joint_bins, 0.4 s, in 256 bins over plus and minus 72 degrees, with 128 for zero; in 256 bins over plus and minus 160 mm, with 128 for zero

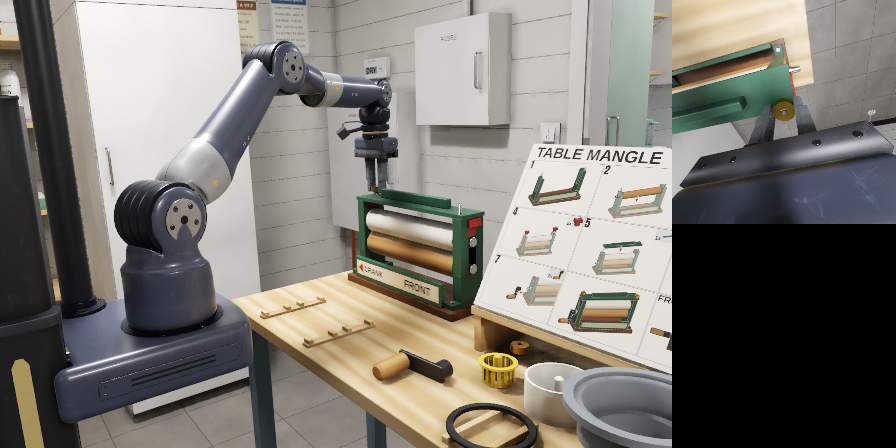R joints -18 55 38 0 87 16, 645 194 226, 0 0 -100, -5 100 0, 29. Torso joints 514. Base. Camera -180 -878 430, 53 82 -21, 83 -55 -5

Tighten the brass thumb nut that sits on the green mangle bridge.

128 128 128 128 128 219 49 128 128 128 128
